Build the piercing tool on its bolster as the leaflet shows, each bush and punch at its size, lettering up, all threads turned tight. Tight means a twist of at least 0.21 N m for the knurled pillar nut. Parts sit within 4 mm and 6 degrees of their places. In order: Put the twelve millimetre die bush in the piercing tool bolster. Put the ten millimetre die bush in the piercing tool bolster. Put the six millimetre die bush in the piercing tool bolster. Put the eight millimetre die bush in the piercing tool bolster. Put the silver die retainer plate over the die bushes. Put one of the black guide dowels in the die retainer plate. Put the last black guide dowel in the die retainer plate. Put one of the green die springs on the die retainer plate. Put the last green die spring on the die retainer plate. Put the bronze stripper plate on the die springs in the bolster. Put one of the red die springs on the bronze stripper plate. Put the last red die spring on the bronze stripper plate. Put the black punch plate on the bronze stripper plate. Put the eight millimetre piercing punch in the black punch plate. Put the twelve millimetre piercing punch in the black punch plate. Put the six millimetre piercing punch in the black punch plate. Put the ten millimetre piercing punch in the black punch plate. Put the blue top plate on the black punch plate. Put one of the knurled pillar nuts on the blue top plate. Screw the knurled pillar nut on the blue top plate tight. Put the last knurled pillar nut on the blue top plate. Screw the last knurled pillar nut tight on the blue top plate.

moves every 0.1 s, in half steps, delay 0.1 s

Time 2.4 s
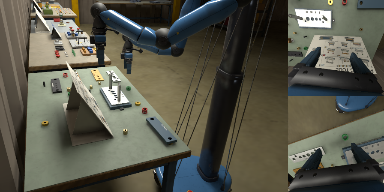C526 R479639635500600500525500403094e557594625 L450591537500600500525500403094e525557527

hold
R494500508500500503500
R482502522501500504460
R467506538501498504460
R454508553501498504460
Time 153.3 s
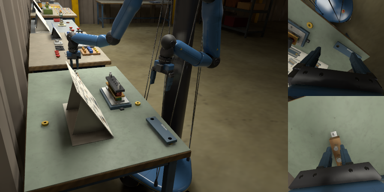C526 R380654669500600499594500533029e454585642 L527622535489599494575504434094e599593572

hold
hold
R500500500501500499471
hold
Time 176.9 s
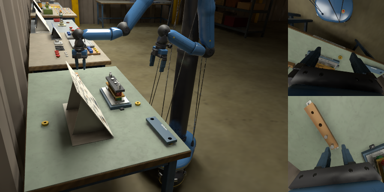C526 R397642640500600500600500508036e469577676 L526622604488599497556505417094e606593622

R463518528
R475514520
R487508509
hold
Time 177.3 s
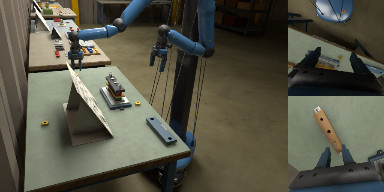C526 R390646645501600500600499508036e462571677 L526622604488599497556504417094e606593622

R500498500
hold
hold
hold
R500520500500500500491
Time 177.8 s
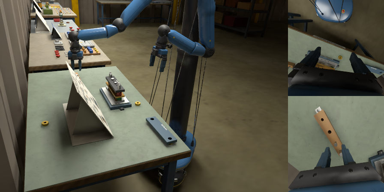C526 R390646645500600500600500508036e461571677 L526622604488599497556505417094e605593622

R500538503
R500538503
R499530501
R499522499
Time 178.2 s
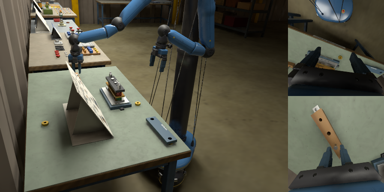C526 R390652646500600500600500508027e459569676 L526622604488599497556505417094e605593622

R500514500
R500506500
hold
hold
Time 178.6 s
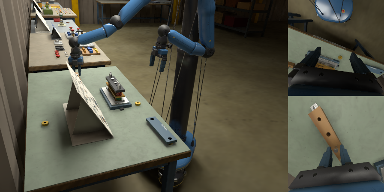C526 R390656646500600500600500508027e457566676 L526622604488599497556505417094e605593622

R500500500500500500473
hold
hold
hold
hold
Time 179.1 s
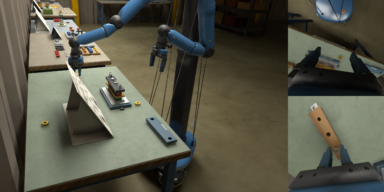C526 R389656646500600500600500508023e457566675 L526622604488599497556504417094e606593622

hold
hold
hold
R500496500
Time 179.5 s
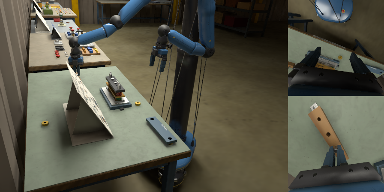C526 R389656646500600500600500508012e457566675 L526622604488599497556505417094e605593622

R500480500
R500462500
R503448500
R506438497
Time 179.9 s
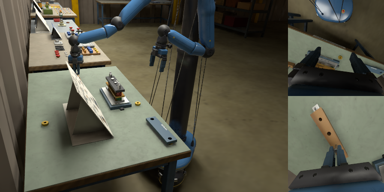C526 R389652646500600500600500508012e459569677 L526622604488599497556504417094e605593622

R516436485500498500500
R528438469501494501500
R543442449500492503500
R555446436499490501500
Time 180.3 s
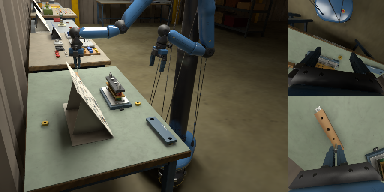C526 R393638642499600500600501510012e465574677 L526622605488599497556504417094e605593622

R565454429499490501500
R568462426499490501500
R570468425499490499500
R570472425499490499500
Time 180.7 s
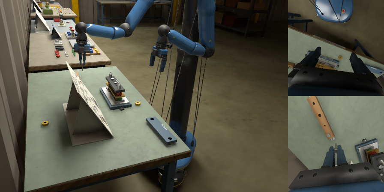C526 R406628627497600499599503517012e474578673 L526622604488599497556504417094e605593622

R571474427499490499500
R574478427499490499500
R574482427500490500500
R575486428500490500500
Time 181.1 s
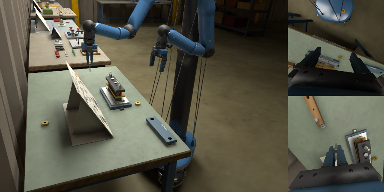C526 R422622611498600498597503524012e480579666 L526622604488599497556504417094e605593622

R577488430499490499500
R578492431500490497500
R582498433501490499500
R582502435501490499500
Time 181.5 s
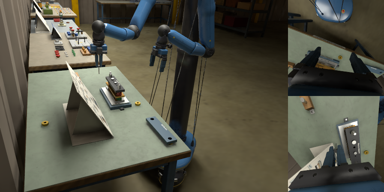C526 R439620595498600498595502532012e486578659 L526622604488599497556504417094e605593622

R579508441500490497500
R576512447500490497500
R567520457501492499500
R554524470501494499500
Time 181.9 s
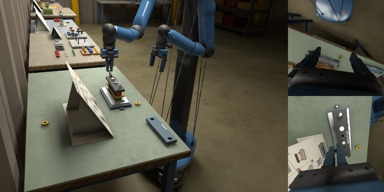C526 R457621582500600499592501539012e493576653 L526622604488599497556504417094e605593622

R539526483
R523522492
R510514499
R503504500
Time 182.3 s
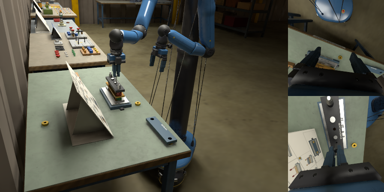C526 R466627577500600500591500541012e496576651 L526622604488599497556505417094e605593622

hold
hold
R501504501501500499500
R501508501
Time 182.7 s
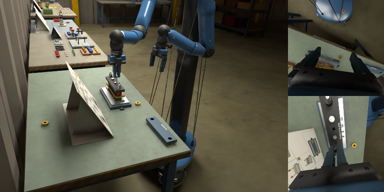C526 R466628577500600500591500541012e497576651 L526622604488599497556505417094e605593622

R500508500500500497500
R500508500
R499508501500500500500
R499508501
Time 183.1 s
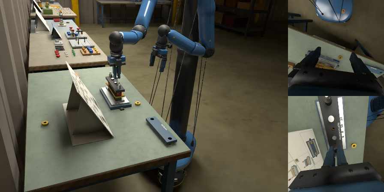C526 R466630577502600501591498541012e496576650 L526622604488599497556505417094e606593622

hold
hold
hold
R501512501
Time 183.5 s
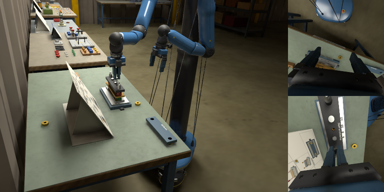C526 R466631577501600501591498541012e496576651 L526622604488599497556505417094e605593622

R501522501
R501526501
R501526499
R501526499
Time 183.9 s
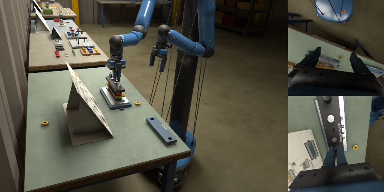C526 R466635577501600501591499541012e496576651 L526622604488599497556504417094e605593622

R501524501
R500518500
R500512500
R500508500
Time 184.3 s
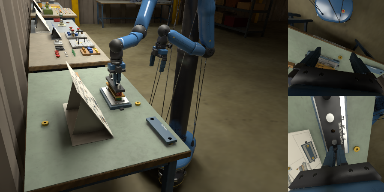C526 R466640577501600501591498541012e496576651 L526622604488599497556504417094e605593622

R500504500
R500502500
hold
hold
R500502500500500500510
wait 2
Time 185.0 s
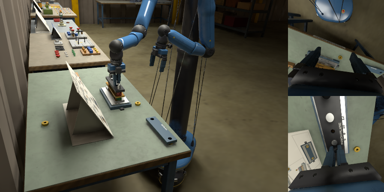C526 R466641577501600501591498541012e496576650 L526622605488599497556504417094e606593622

hold
R500502500
hold
R500492500
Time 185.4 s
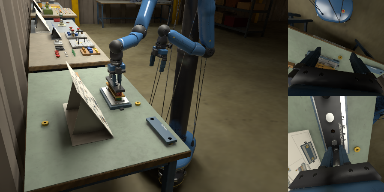C526 R466641577501600501591498541022e496576650 L526622604488599497556505417094e606593622

R499478501
R488466508
R469462520501500499500
R450466535
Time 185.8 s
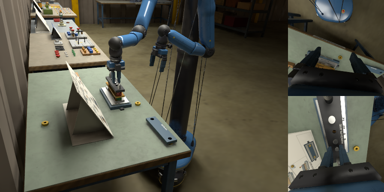C526 R465636579501600501591498541022e496577651 L526622604488599497556505417094e605593622

R432474547503500500500
R420488555503500500518
R418498559
R420506560
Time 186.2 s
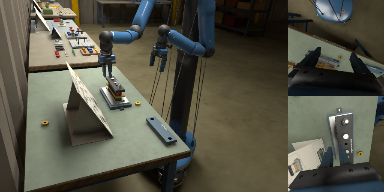C526 R449632589502600502591497541022e490577655 L526622604488599497556505417094e606593622

R422510560
R424514562
R424516562
R424516562499500501500
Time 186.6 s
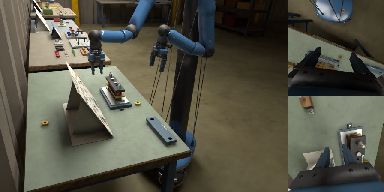C526 R431634603502600502591497541040e484578661 L526622604488599497556505417094e606593622

R425518563
R424520565
R425520563500500503500
R428518561498500504500
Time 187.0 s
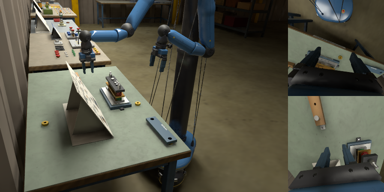C526 R414639617502600501591498541040e476577666 L526622604488599497556505417094e606593622

R434520558
R441520554
R449518545499500501500
R460518534
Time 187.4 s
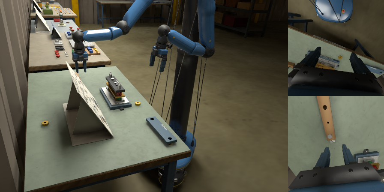C526 R400643629501600501591499541040e468574671 L526622605488599497556505417094e606593622

R472514523
R482508513
R493502507
hold
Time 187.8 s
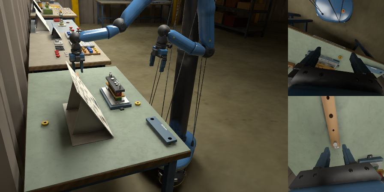C526 R395646634501600500591499542040e463570672 L526622604488599497556504417094e606593622

hold
hold
hold
R499520499500500500491
R496538498
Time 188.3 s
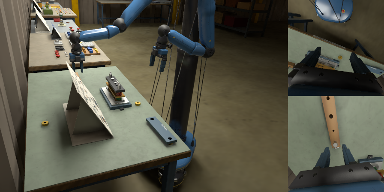C526 R395646634500600500591500541040e463570672 L526622604488599497556505417094e605593622

R497540500
R499532501
R500522500
R500514500
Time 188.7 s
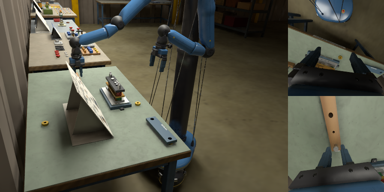C526 R394654634501600500591499541031e459566670 L526622604488599497556505417094e605593622

hold
hold
hold
R500500500500500500468
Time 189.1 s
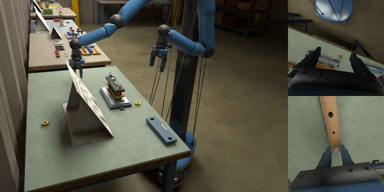C526 R394656634500600500591500541031e458564669 L526622604488599497556505417094e605593622

hold
hold
hold
hold
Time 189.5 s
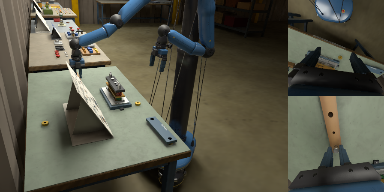C526 R394656634500600500591500541017e458564669 L526622604488599497556504417094e605593622

hold
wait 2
R500496500
R500482500
R501464499
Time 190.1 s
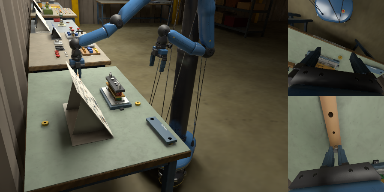C526 R394655634500600500591500541016e458564669 L526622604488599497556505417094e605593622

R503450500
R507444499
R520438490500500503500
R538436476
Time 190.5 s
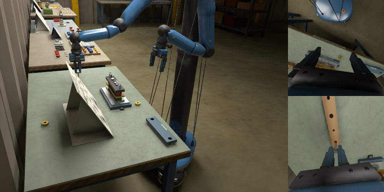C526 R395644633500600500591500541016e463570672 L526622605488599497556504417094e605593622

R554440458499500501500
R565446443
R571456435
R572464434500500500500
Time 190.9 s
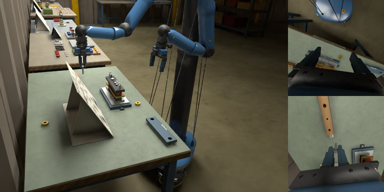C526 R407631624498600499591502541016e473577671 L526622605488599497556504417094e605593622

R575468434
R578474434499500499500
R578478434
R582482435
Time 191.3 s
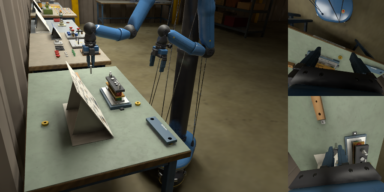C526 R424625609498600499591503541016e480579666 L526622604488599497556504417094e605593622

R585488438
R587494444500500497500
R586498451
R582504460501500499500
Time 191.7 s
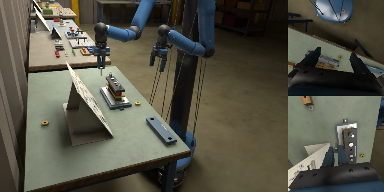C526 R443623596499600499591502541016e488580661 L526622604488599497556504417094e605593622

R573512471503500497500
R560516483
R546518493
R530518500
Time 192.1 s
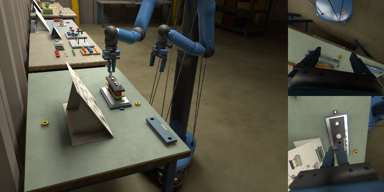C526 R458626590499600500591500541016e495581659 L526622604488599497556505417094e605593622

R514510501
hold
hold
R500504500
R500510500
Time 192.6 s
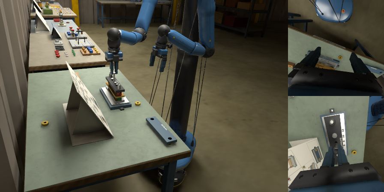C526 R461628590500600500591500541016e497582660 L526622604488599497556504417094e605593622

R500510503
R500508503
R500508500
R500508500
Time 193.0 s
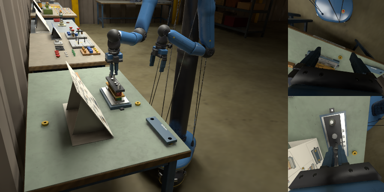C526 R461630590500600500591500541016e497583661 L526622604488599497556505417094e605593622

R500504500
hold
hold
R500510500
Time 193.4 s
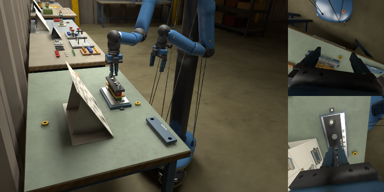C526 R461631590500600500591500541016e497583661 L526622604488599497556505417094e606593622

R500522500
R500526500
R500526500
R500526500
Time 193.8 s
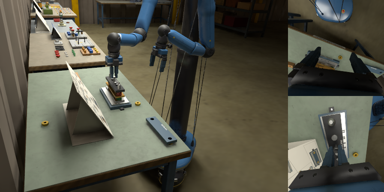C526 R461635590500600500591500541016e497583661 L526622605488599497556504417094e606593622

R500524500
R500518500
R500512500
R500506500
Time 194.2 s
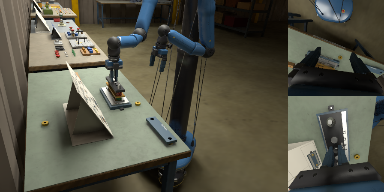C526 R461640590500600500591500541016e497583662 L526622604488599497556505417094e605593622

R500504500
R500504500
hold
hold
R500504500500500500510 L501504483501490499500
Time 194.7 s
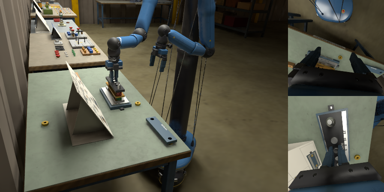C526 R461641590500600500591500541016e497583662 L526622605488599497556504417094e606593622

L504508463503480500500
L504512445503474500500
L504518431503472500500
L502522417501468499500
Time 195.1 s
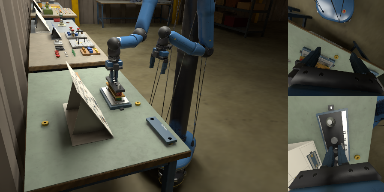C526 R461641590500600500591500541018e497583662 L527624597488599498566506425094e604593624

L502524408503466497488
L501526404503466497500
R500498500 L500528402501468499500
R500486500 L500528402501468499500
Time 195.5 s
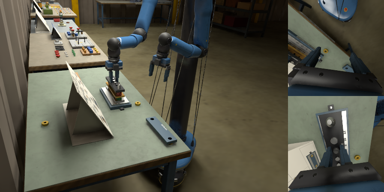C526 R461641590500600500591500541026e497583662 L527629578490600498583507444090e594595625

R503470503 L501528404500468497500
R509456513 L501528404500468497500
R519448529499500501500 L501530404500468497500
R535450550496500501500 L500528402500468497500
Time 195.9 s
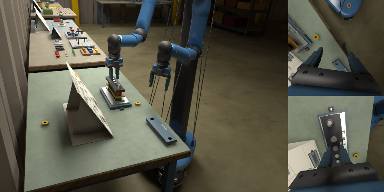C526 R462635592500600500591500541026e498584663 L527636557492600498594507466082e583596616

R548458567496500501500 L500528405501466499500
R555468577496500501500 L500528405501466499500
R555476583494500503500 L500530405500468497500
R552484586494500503500 L500530405500466497500
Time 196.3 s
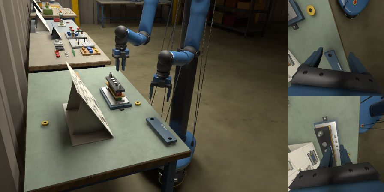C526 R471626605498600496591504541026e505591676 L528643535494600499599506491082e574594603

R546488588497502503500 L500528408502466496500
R543490591497502503500 L499528414502466496500
R539492592496500501500 L499528419500466497500
R534494591 L500524432500468497500
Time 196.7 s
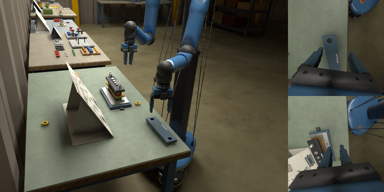C526 R481622624495600491591508540026e515595696 L528650515497600500599503517082e567588586

R530496586499500501500 L501520445500472497500
R527498576499500501500 L500520459500474497500
R521500562 L501516472500476497500
R517504545 L502508485499486499500
